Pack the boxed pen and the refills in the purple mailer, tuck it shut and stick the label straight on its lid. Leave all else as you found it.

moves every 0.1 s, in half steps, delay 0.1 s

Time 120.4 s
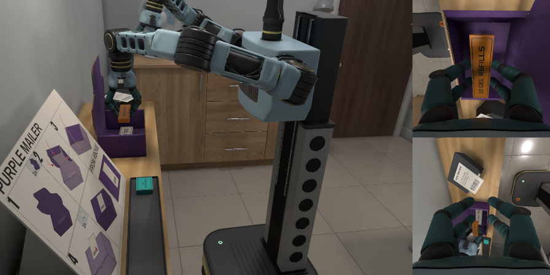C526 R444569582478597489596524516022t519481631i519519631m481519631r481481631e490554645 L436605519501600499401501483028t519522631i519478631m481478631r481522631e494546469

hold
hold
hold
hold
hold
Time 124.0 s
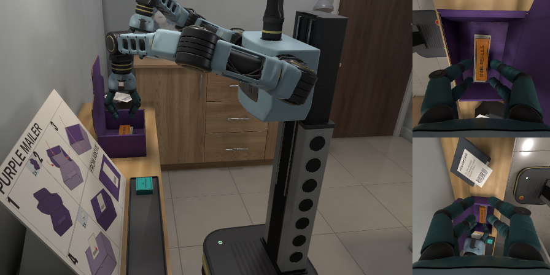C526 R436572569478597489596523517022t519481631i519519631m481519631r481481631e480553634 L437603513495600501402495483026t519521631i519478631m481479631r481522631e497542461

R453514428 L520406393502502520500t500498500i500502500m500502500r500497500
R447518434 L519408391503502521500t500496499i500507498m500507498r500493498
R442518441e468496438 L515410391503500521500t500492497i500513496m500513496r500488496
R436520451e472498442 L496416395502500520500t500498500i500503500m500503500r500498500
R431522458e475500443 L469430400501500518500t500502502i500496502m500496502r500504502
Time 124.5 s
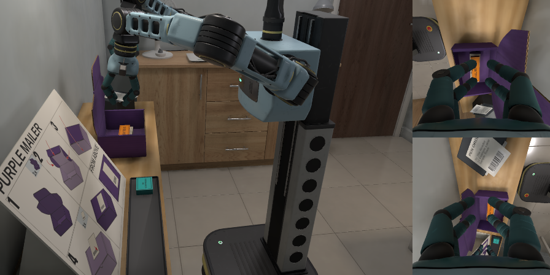C526 R425575556479597489596523517022t519481631i519519631m481519631r481481631e473552622 L439585492480598503403481484010t519515629i519488628m481489628r481512628e510535443

R427524468e479500445 L429456423t500505502
R427524472 L404480448t500503501
R445518483 L418498472499500503500
L450502489
hold
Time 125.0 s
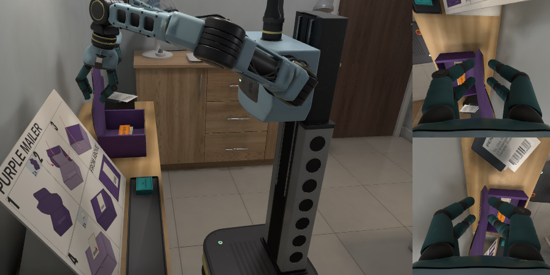C526 R412580551479597489596523517022t519481631i519519631m481519631r481481631e470552613 L424580481476597503404477484022t519519631i519481631m481481631r481519631e507537446

hold
hold
hold
hold
hold
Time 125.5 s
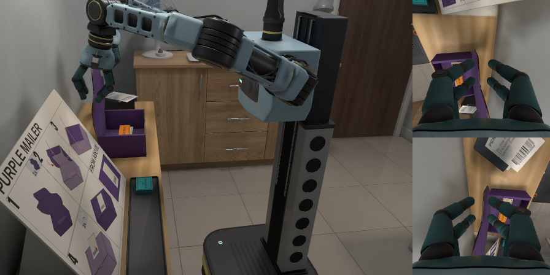C526 R412580551478597489596524516022t519481631i519519631m481519631r481481631e470552613 L424580481475597503404476484022t519519631i519481631m481481631r481519631e506537446

hold
R503498501 L503498501
hold
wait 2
L503500501
Le489522497
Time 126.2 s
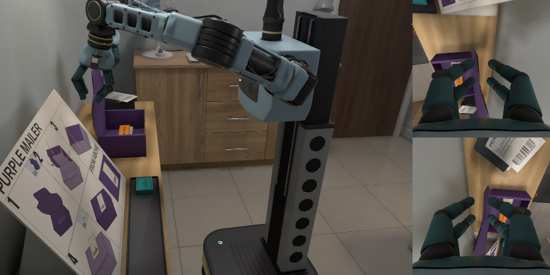C526 R412580551478597489596524516022t519481631i519519631m481519631r481481631e470552613 L424580481475597503404476484022t519519631i519481631m481481631r481519631e506537447

Le484540493
Le479554491
Rt500503500i500497500m500497500r500503500 Lt500498500i500503500m500503500r500498500e478558494
R502514499500500496500t500505500i500495500m500495500r500505500 L500516500500500496500t500495500i500505500m500505500r500495500
R499536498502500487500t500506500i500495500m500495500r500505500 L499536503502500487500i500505500m500505500
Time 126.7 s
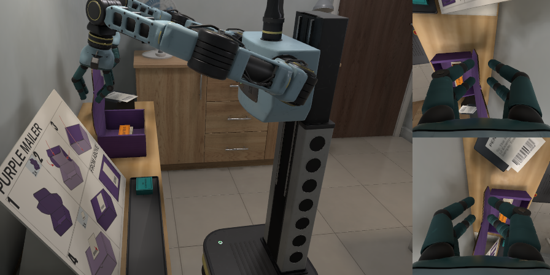C526 R412580551478597489596524516019t519483631i519518631m481518631r481482631e470552613 L424580482475597503404476484020t519518631i519482631m481482631r481518631e503545445

R498554497503500480500t500506500i500495500m500495500r500505500 L497554504503500480500t500495500i500505500m500505500r500495500
R498562497503500477500t500506500i500495500m500495500r500505500 L497562504503500477500t500495500i500505500m500505500r500495500
R500552496503500480500t500506500i500495500m500495500r500505500 L499552503504500482500t500495500i500505500m500505500r500495500
Rt500506500i500495500m500495500r500505500 L502532503503500489500t500495500i500505500m500505500r500495500
Rt500505500i500495500m500495500r500505500 Lt500495500i500505500m500505500r500495500
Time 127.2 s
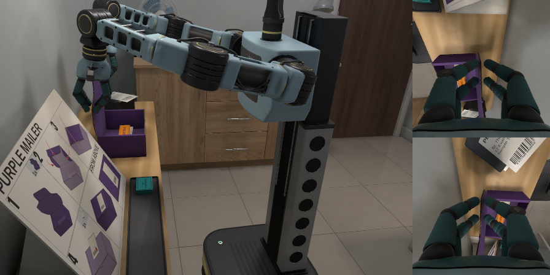C526 R411589550490599491598512517003t519492631i519511631m481511631r481489631e468556609 L423590482487599505402488483005t519510631i519489631m481489631r481511631e499551449

Rt500501500i500495500m500495500r500505500 L504502500t500495500i500505500m500505500r500495500
R510500501501516497500t500502499i500497499m500498499r500502499 L508500502501484497500t500499500i500501500m500501500
R514502501502540495500t500507496i500490495m500491495r500509495 L514500504502460495500t500495497i500509496m500509496r500492496
R522502499501560493500t500513494i500484492m500485492r500516492 L520500507502440495500t500491494i500516491m500516491r500486492
R527500499499570494500t500515493i500481490m500481490r500518490e499496503 L526500510503430494500t500487493i500520489m500520489r500482490
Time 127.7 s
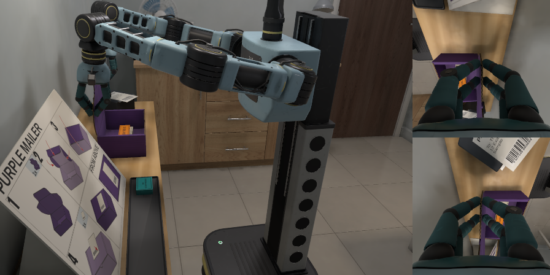C526 R413590550492599493600508501000t519494631i519508631m481508631r481493630e468557609 L425591483490599504406492468000t519508631i519493631m481492631r481507631e499551449

R532500496497574495500t500514493r500517491e503496510 L528500514504426495500i500518490r500483491e504504491
R533500493495576496500 L529500516505424497500i500516491r500484491
R535500492494578497500 L529500518507422501500
R535502489491578500500 L530500520508422502500
R536502487490576503500 L529502523508424507500
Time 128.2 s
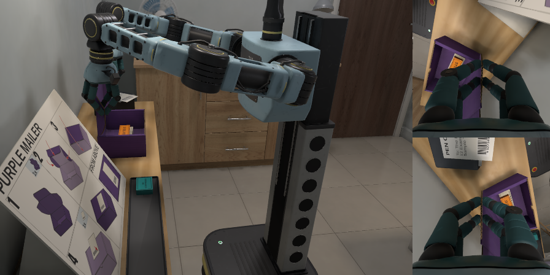C526 R418591549491599494590506457000t519494631i519508631m481508631r481494630e469556612 L429591485489599502429494429000t519507630i519494630m481493631r481506630e501551446

R536504487491576508500 L530504525508424509500
R535506485488576511500 L529506527508424514500
R536508482487574514500e506500519 L527506528507424517500
R535510480484574516500e506500519 L527508528509426520500
R533512481483572519500e505498513 L526510529508428523500
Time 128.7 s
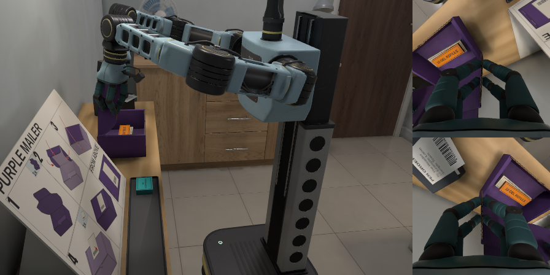C526 R425592547481598494557506418000t519494631i519508631m481508631r481494630e470557616 L434592490480598499474494404000t519507630i519494630m481493631r481506630e504550442

R536516482479570523500 L527516528511432528500
R539520483478564531500 L530520529511436535500
R540528489477550540500 L536528523509450545500
R542536497479530548500 L541538520502470552500e519526464
R543544503486512556500 L544546512496490558500e513588458
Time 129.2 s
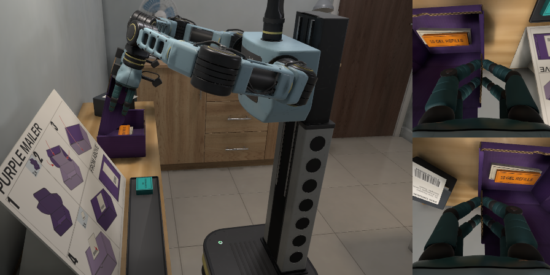C526 R432596543456589493515500401000t519494631i519508631m481508631r481494630e472558621 L440597495456590492518500402000t519507630i519494630m481493631r481506630e507550437

R542550509493494561500i500482490r500515492 L544550505488506560500e513628458
R536546512497486557500 L537546500485512554500
R527532508499486539500 L526532497487510539500e516588480
L515516498
hold
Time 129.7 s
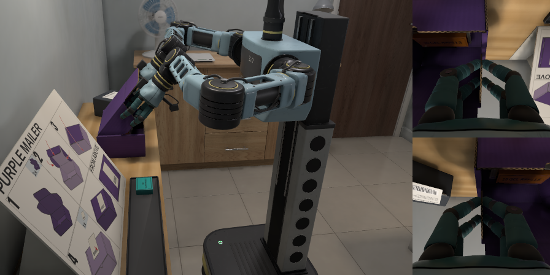C526 R437603545430571488520502402000t519494631i519508631m481508631r481494630e475563628 L445603496431571488514498401000t519506630i519493630m481493631r481506630e510568431

hold
Lt500490495i500518491m500520489
hold
Lt500494497i500511495m500512494r500490495
Lt500499499i500502499m500502499r500498499
Lt500502500i500498500m500498500r500502500
Lt500504500i500496500m500496500r500504500
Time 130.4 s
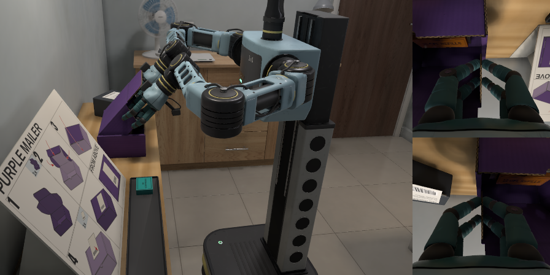C526 R438604545429569487520503402000t519495631i519508631m481508631r481494630e475563628 L446604496429570488514497401000t519507630i519491631m481491631r481507630e510570431

Lt500508500i500492500m500492500r500508500
Lt500510501i500489500m500489500r500511501
Li500492500m500492500
Li500496500
Lt500502500m500499500
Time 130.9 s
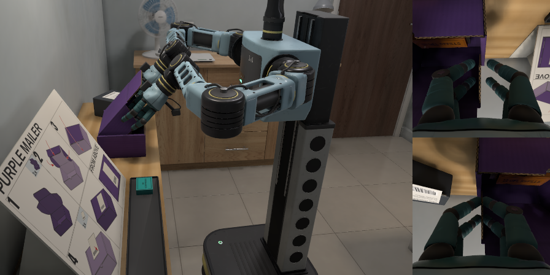C526 R437604545429570487520503402000t519495631i519508631m481508631r481494630e475563628 L446604496429570488514497401021t519518631i519481631m481481631r481519631e510570430

Lt500501500r500501500
L507494501498502501500
L520482503
L533468502493508499500
L542456497483520498500
L545452491472532495500
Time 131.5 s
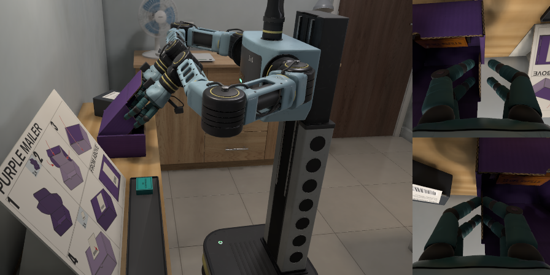C526 R437604545429570487520503402000t519495631i519508631m481508631r481494630e475563628 L449600496429569489510494401021t519519631i519481631m481481631r481519631e511568429

L541456484461544492500
Rt500512494i500481489m500481489 L532462480454550491500
L524466477451554491500
L517468477449556492500
L512468477449556492500
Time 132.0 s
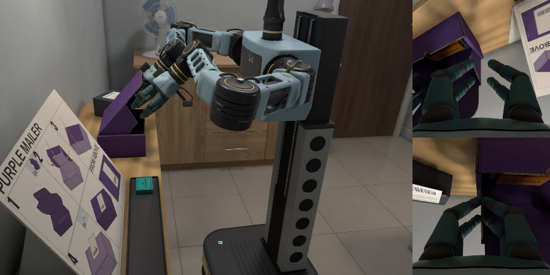C526 R437604545429570487520503402000t519495631i519508631m481507631r481494630e475563628 L456592492429570492473463411021t519519631i519481631m481481631r481519631e517562424

L509470479449556492500
L507468480449556492500e530472483
L503468480449556492500e527472487
L500468484449556492500e522474490
L495470487449556492500e515480494
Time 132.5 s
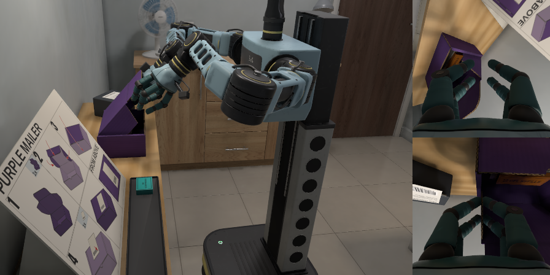C526 R437604545429570487520503402000t519495631i519508631m481507631r481494630e475563628 L456587488431572494445442440021t519519631i519481631m481481631r481519631e523556421

L492470491449556492500e510480497
L491472500451554491500t500499500i500502500m500502500r500498500e497480506
L489474525457544492500t500495499i500508498m500509498r500492498e472472525
L486480556465530494500t500499500i500502499m500503499r500498499e443466550
L480486596475514496500t500494498i500509497m500509497r500491497
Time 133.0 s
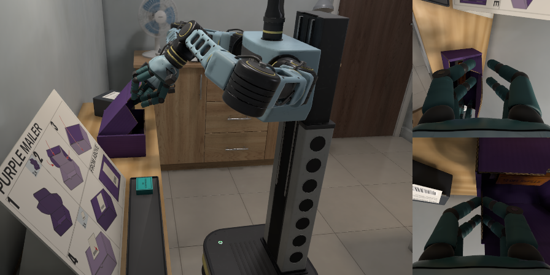C526 R438604545429570487520503402000t519495631i519508631m481507630r481494630e475563628 L454582490433574494428433482014t519516630i519485630m481486630r481515630e521551424

L477492623483502498500t500497501i500502501m500502501r500497501
L478496641490498499500r500498501
L480498637t500498501i500501502m500501502r500499502
L486500613t500496500i500503501m500504501r500497501
Rt500507497i500488495m500488495r500509496 L491500583t500495500i500504500m500505500r500496500
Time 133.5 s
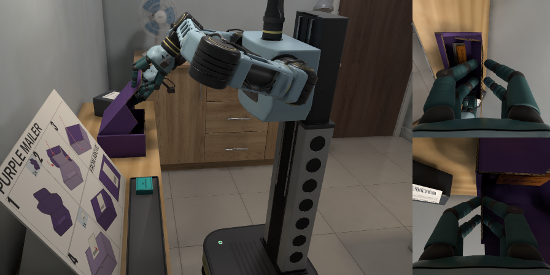C526 R438604545429570487520503402000t519495631i519508631m481507630r481494630e475563628 L449581514434575488426433488007t519512631i519488631m481489631r481511631e502545446

Rt500501499i500498499m500498499r500502499 L497500548501500502500t500495500i500505500m500506500r500495500
Rt500498500i500502500m500502500r500498500 Lt500495500i500505500m500505500r500499500
Rt500496500i500504500m500504500r500496500 Lt500501500i500505500m500501500r500501500
Rt500491500i500508500m500508500r500492500 Lt500496498i500505498m500507497r500494497
Rt500487500i500510500m500511500r500488500 L500500500t500491495i500511494m500514493r500485493
